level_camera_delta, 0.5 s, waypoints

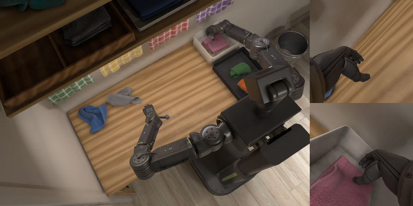R 242 1430 1036, 3 100 -5, -52 6 85, 38, tips 13 12 105, 18 62 105, 3 63 106, -10 63 102, -23 65 92. L -150 1382 481, -2 100 7, 36 7 -93, 42, tips 13 -12 105, 18 -66 105, 3 -67 105, -10 -68 102, -23 -69 92. Base. Camera 2288, -9 93 36, 100 10 0

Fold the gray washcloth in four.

R513420463512500508497t500503500i500500500m500500500r500499500l500500500 L501500500t500500500i500500500m500500500r500500500l500500500
